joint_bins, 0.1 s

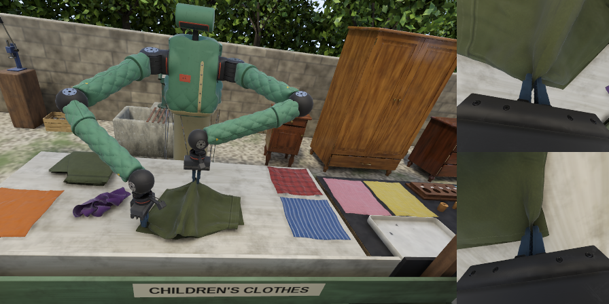R joints 76 30 -98 80 80 -72 -25, 876 -134 824, 0 0 -100, 97 -23 0, 3. L joints 88 33 -106 107 82 -74 76, 710 58 924, 0 0 -100, 1 -100 0, 7. Torso joints 764. Base. Camera 1568 56 1565, -86 13 -48, 8 99 12

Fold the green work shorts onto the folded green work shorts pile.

128 127 129 125 129 128 127 83 128 128 128 128 128 128 128 17 128 128 128 128
